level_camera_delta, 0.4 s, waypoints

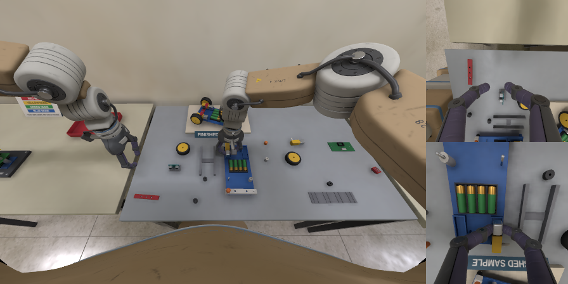R 64 521 318, 0 100 0, -100 0 0, 11, tips 0 -13 145, 0 15 146. L -267 439 244, 0 100 1, -7 -1 100, 26, tips 0 22 146, 0 -21 147. Base. Head 0 54. Camera 1374, 0 81 58, 100 0 0

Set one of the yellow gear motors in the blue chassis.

R501505499507500501489t500519491i500471486 L500500500500500500499t500500501i500500500 E501500
